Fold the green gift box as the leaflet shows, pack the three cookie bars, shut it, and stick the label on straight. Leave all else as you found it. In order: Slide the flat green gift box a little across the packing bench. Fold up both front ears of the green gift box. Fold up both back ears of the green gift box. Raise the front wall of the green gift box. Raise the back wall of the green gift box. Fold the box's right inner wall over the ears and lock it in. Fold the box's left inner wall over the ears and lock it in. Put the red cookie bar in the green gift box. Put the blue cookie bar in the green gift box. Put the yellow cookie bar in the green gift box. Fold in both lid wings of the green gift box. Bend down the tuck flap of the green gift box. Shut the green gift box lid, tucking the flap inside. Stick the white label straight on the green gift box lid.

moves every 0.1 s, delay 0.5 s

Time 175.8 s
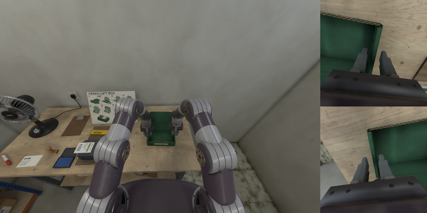C544 R530684368500600503400500492024e537573322 L473690369501600500400501503034e466576327

R520500506506457498500 L456491475499497501500
R513507516506457498495 L460495468500497501503
R507514523506458498500 L463498464500498501500
R503516525505462498500 L464500462499498501500
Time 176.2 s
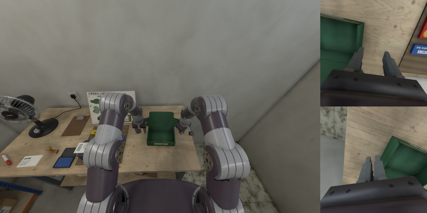C544 R543677365499599511423506437010e545565316 L457679365501600500400501500050e455566321

R501511516504477498500 L464501461499498501500
R499503505502491499500 L464500461500497500504
L467500463
L472500468499498501500
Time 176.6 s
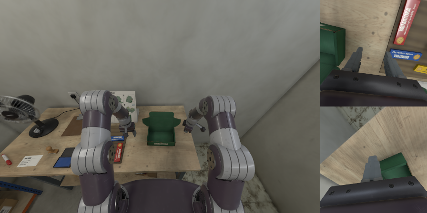C544 R549680371493598517474514404000e551569318 L440676353501600500400501497056e445560315

L484501480
L495500493
hold
hold
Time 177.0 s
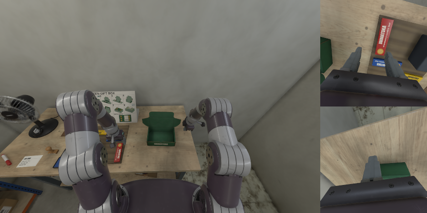C544 R550683375491598518495517402000e552573321 L424676336502600500400502493060e436556308

hold
hold
L500499498
R501499498 L500499498
